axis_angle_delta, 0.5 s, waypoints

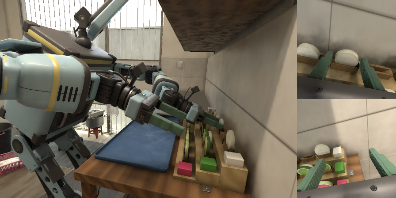R 601 -282 182, 94 0 -34, -1 -100 -1, 90. L 734 -23 103, 94 0 -34, 0 -100 0, 56. Base. Camera 619 -645 310, -25 94 -21, 96 27 3

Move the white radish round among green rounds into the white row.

right position: 0.0 0.0 0.0; rotation: -0.52 -0.86 -0.03 0.1
left position: -7.0 0.3 3.1; rotation: 0.06 -1.00 -0.03 1.8; gripper: 9.6
